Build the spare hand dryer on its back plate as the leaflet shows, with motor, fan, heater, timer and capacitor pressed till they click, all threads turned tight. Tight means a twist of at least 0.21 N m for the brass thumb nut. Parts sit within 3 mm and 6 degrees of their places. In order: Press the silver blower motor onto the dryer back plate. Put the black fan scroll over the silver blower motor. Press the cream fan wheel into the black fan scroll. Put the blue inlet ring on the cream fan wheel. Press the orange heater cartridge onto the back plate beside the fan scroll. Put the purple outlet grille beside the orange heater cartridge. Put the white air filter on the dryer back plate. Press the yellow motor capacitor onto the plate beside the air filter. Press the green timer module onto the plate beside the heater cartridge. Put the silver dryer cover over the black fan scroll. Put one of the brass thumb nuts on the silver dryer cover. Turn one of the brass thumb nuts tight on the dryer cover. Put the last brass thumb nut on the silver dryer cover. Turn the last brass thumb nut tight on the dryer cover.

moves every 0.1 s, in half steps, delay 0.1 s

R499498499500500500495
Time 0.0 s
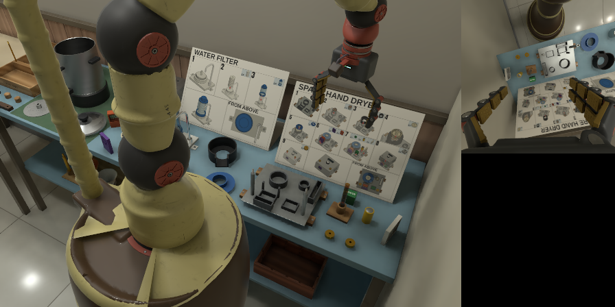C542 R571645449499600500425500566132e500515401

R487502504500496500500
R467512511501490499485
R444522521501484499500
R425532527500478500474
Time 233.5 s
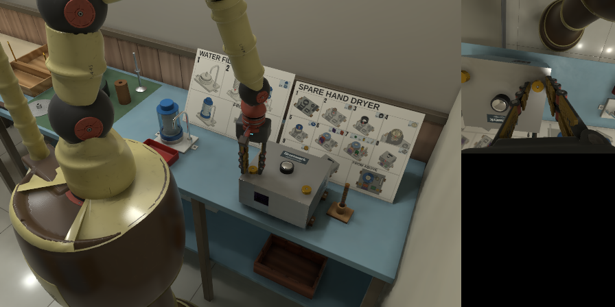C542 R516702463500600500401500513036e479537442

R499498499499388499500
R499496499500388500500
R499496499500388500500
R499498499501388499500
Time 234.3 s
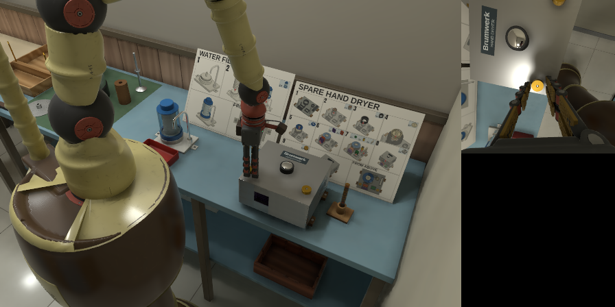C542 R516702463500600500496500400036e479537442

R499498499500434500500
hold
R497498500500496500500
hold
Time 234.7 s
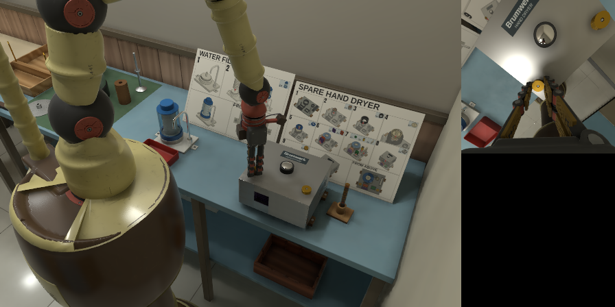C542 R516702463500600500526500403027e479537442

hold
hold
R497496497500544500500
R497496497500590500500
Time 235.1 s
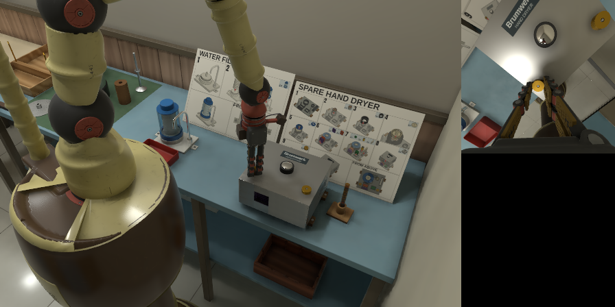C542 R516702463500600500514500401026e479537442

R497496497500608500500
R497496497501608501500
R497496497501608501500
R497496497500610500500
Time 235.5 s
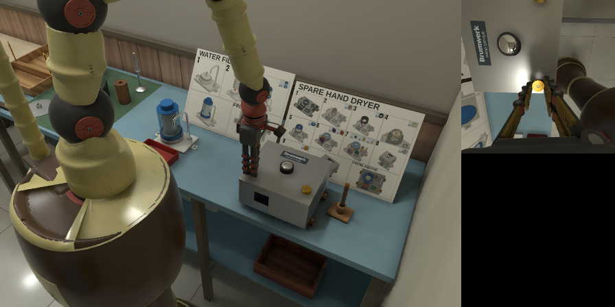C542 R516702463500600500440500420026e479537442

R497496497500610500500
R496496496501610501500
R496496496503608500500
R496496496500608500500
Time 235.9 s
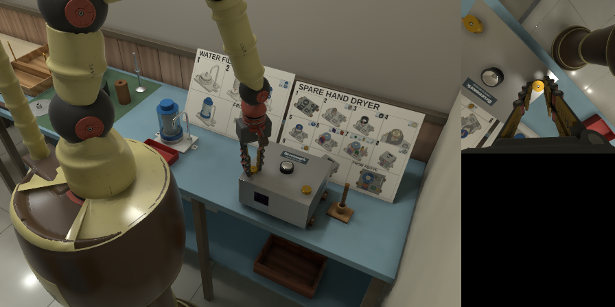C542 R516702463500600501401500488026e479537442

R496496496500610500500
R496496496501610501500
R496496496501610501500
R496496496500610503500
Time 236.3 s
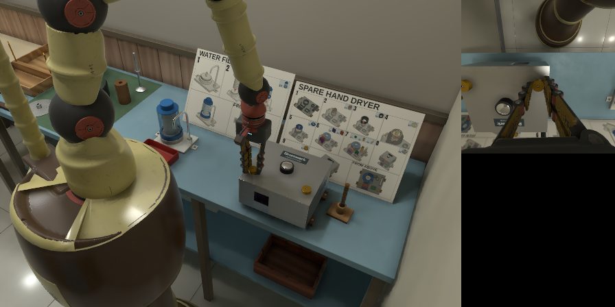C542 R516702463501600500422500563026e479537442

R496496496500610503500
R496496496501608501500
R496496496501608501500
R496496496501610501500
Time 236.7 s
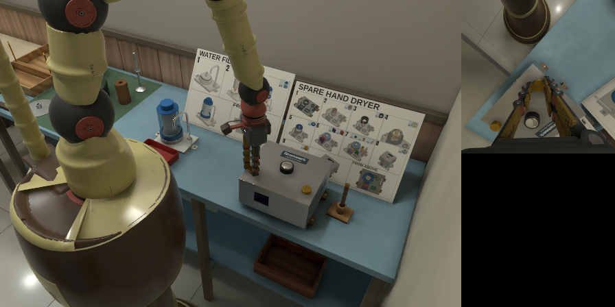C542 R516702463500600500491500600026e479537442

R496496496501610501500
R497496497501608501500
R497496497503608500500
R497496497503610500510
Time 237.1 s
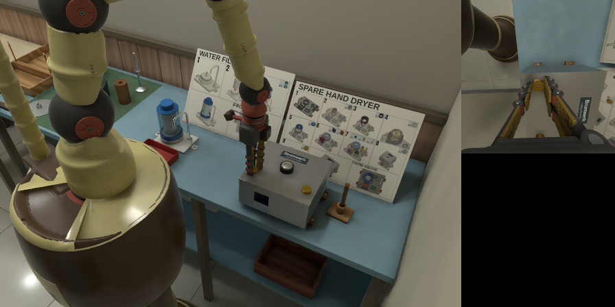C542 R516702463500600500565500576026e479537442

R497496497503610500500
R497496497503602500500
R497496497500566500500
hold
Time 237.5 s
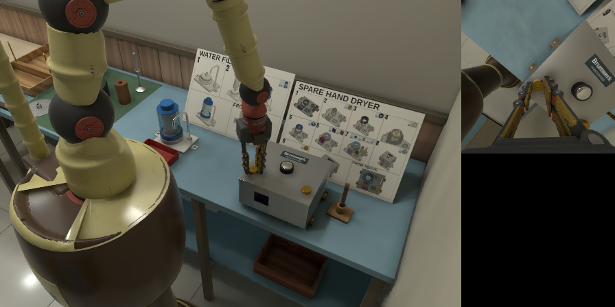C542 R516702463499600500598500519030e480537442

hold
hold
hold
hold
R497498500500456500500
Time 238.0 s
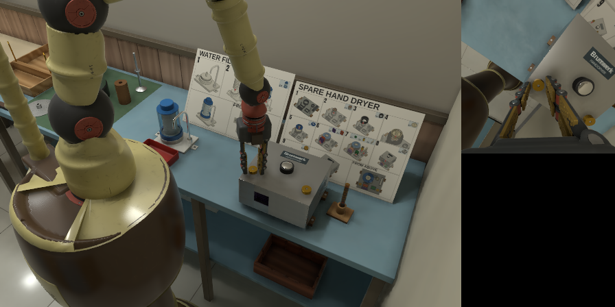C542 R516702463500600500598500517036e480537442

R497498500500410500500
R497496497500390500500
R497496497500390500481
R499496499500390500500
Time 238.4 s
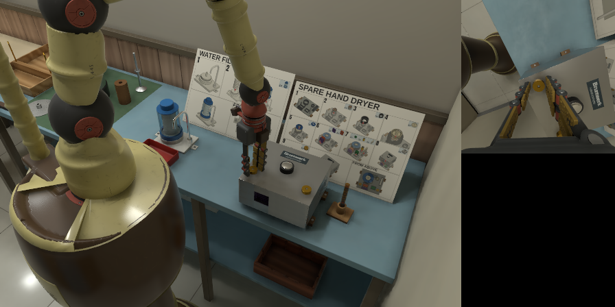C542 R516702463499600500569500572036e480537442

R499498499500398500500
R499498499500436500500
R499498499500476500500
hold
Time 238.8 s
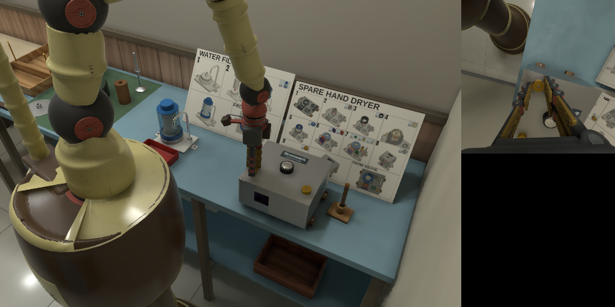C542 R516702463499600500517500598027e480537442

hold
hold
hold
R497496497500530500500
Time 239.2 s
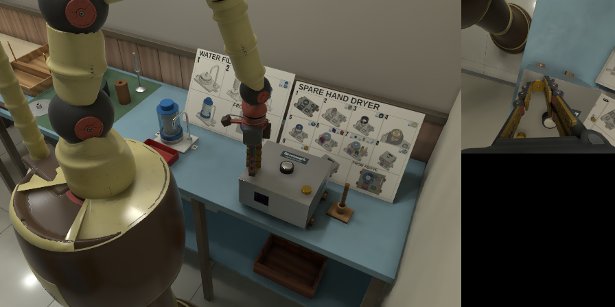C542 R516702463499600500517500599026e480537442

R497496497500560500500
R497496497500572500500
R497496497500574500500
R497496497500572500500
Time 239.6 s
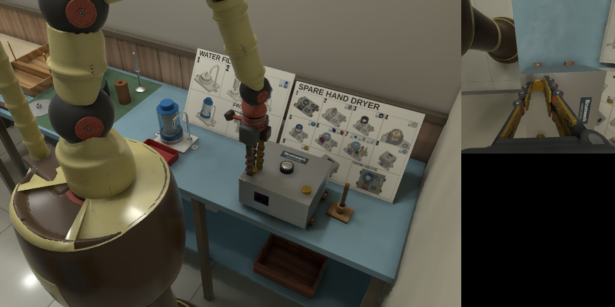C542 R516702463499600500560500580026e480537442

R497496497500568500500
R497496497500568500500
R497496497500566500500
R497496497500552500500
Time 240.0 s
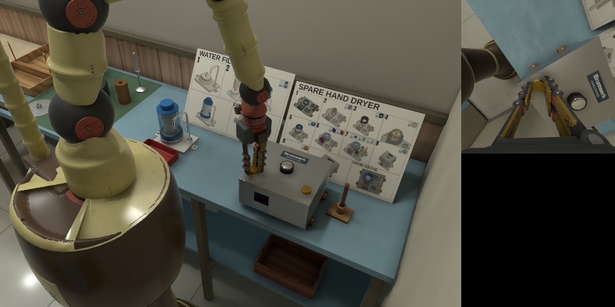C542 R516702463500600500590500543027e480537442

R499498499500480500500
hold
hold
hold
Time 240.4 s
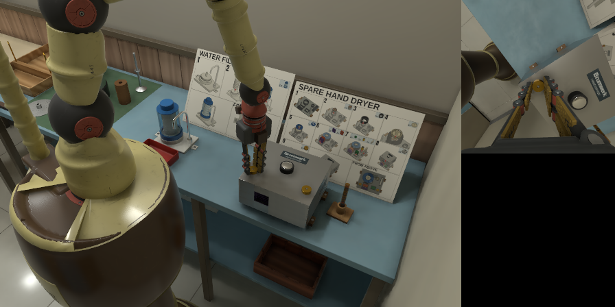C542 R516702463499600500587500550026e480537442

hold
R499496499500518500500
R499496499500538500500
R499496499500548500500
R497498497500546500500
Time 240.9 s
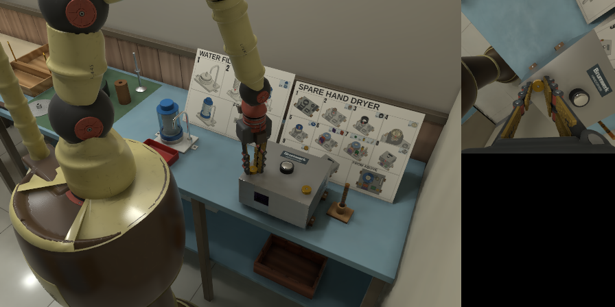C542 R516702463499600500592500539027e480537442

R497498497500530500500
hold
hold
R497496497500502500510
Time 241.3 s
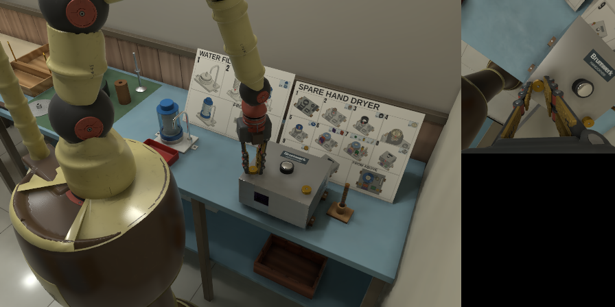C542 R516702463499600500598500519026e480537442

hold
hold
hold
hold
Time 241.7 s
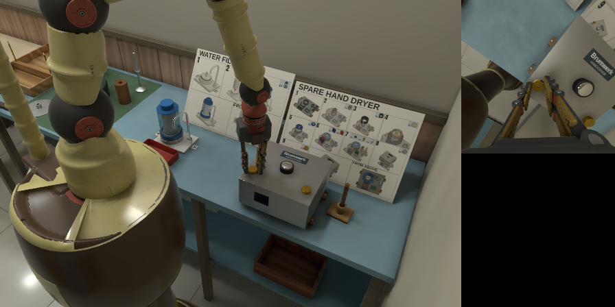C542 R516702463499600500598501519032e480537442

R500498500
hold
hold
hold
